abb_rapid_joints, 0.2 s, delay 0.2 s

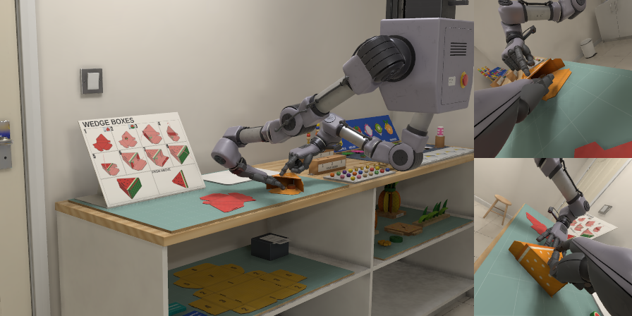R joints 12 -3 100 44 -84 -56, 515 -100 843, 13 27 -95, 43 85 30, 0, tips 33 78 94, 27 116 119, 5 40 64, -11 37 59, -27 36 54. L joints 52 -8 27 39 -92 -102, 554 58 786, -12 -13 -99, 28 95 -16, 26, tips 56 -104 74, 30 -138 103, 5 -152 103, -20 -144 98, -44 -122 85. Torso joints 454. Base. Camera -736 1781 1297, 62 -77 -17, -78 -63 0
T_ROB_R: MoveAbsJ [12.4,-3.3,100.5,43.9,-84.0,-56.3], vmax, fine, tool0;
T_ROB_R: g_MoveTo 0.0;
T_ROB_R: Set_thumb [32.6,77.9,94.3];
T_ROB_R: Set_index [27.0,115.5,119.5];
T_ROB_R: Set_middle [5.0,40.0,63.7];
T_ROB_R: Set_ring [-11.2,37.0,59.0];
T_ROB_R: Set_little [-26.8,36.0,54.5];
T_ROB_L: MoveAbsJ [52.0,-8.2,26.8,39.2,-92.4,-101.6], vmax, fine, tool0;
T_ROB_L: g_MoveTo 26.1;
T_ROB_L: Set_thumb [55.8,-103.7,74.4];
T_ROB_L: Set_index [29.6,-137.9,102.7];
T_ROB_L: Set_middle [5.0,-151.7,103.5];
T_ROB_L: Set_ring [-20.1,-144.3,97.7];
T_ROB_L: Set_little [-44.2,-121.8,84.9];
Set_torso [454.3];
Set_base [0.0,0.0,0.0];

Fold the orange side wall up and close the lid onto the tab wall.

T_ROB_R: MoveAbsJ [12.6,-3.8,102.3,42.9,-86.0,-54.9], vmax, fine, tool0;
T_ROB_R: Set_thumb [33.0,78.0,94.9];
T_ROB_R: Set_index [25.9,108.6,121.7];
T_ROB_R: Set_middle [5.0,40.0,63.6];
T_ROB_R: Set_ring [-11.0,37.1,58.9];
T_ROB_R: Set_little [-26.7,35.8,54.6];
T_ROB_L: MoveAbsJ [54.2,-8.5,22.5,37.8,-91.3,-102.0], vmax, fine, tool0;
T_ROB_L: g_MoveTo 21.4;
T_ROB_L: Set_thumb [55.7,-103.7,74.3];
T_ROB_L: Set_index [29.5,-135.8,104.8];
T_ROB_L: Set_middle [5.0,-145.4,110.7];
T_ROB_L: Set_ring [-20.1,-144.4,96.8];
T_ROB_L: Set_little [-44.4,-122.3,84.2];
